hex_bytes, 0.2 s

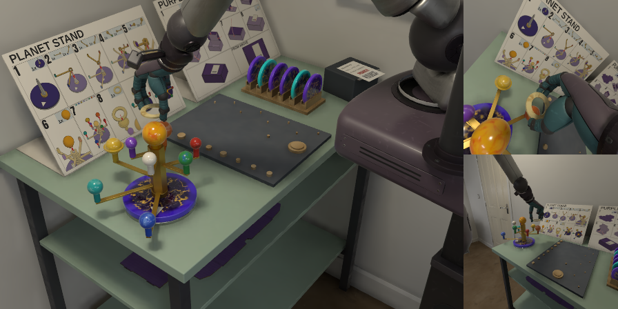R -166 583 1038, 0 100 0, -67 0 74, 53, tips 15 12 125, 24 80 125, 6 81 126, -10 43 56, -22 42 51. Base. Camera 764, 0 56 83, 100 0 0

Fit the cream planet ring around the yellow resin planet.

95E89D8A78008008009A0800800800800800800800800800800800800800800800800800800
